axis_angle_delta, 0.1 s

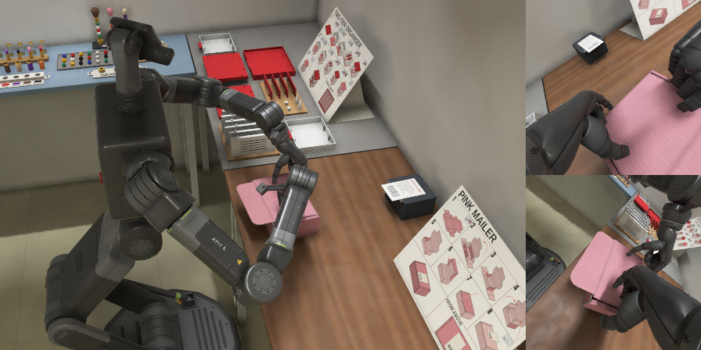R 383 -91 895, -2 -8 -100, 4 100 -9, 38, tips 15 10 124, 14 84 125, 6 44 74, -10 41 66, -22 39 60. L 442 61 879, -25 -22 -94, -95 26 19, 52, tips 15 -1 124, 15 -93 125, 7 -43 74, -9 -40 66, -21 -39 60. Base. Camera 8 -1267 2088, 19 74 -65, 97 -25 1

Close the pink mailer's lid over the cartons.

right position: -1.0 1.1 1.0; rotation: -0.30 -0.26 0.92 4.4; gripper: 3.7; thumb: 0.0 0.1 0.0; index: 0.1 -0.1 0.0; middle: 0.0 0.0 0.0; ring: 0.0 0.0 0.0; little: 0.0 0.0 0.0
left position: -0.1 0.1 -0.2; gripper: 5.2; thumb: 0.0 0.0 0.0; index: 0.0 0.0 0.0; middle: 0.0 0.0 0.0; little: 0.0 -0.1 0.0
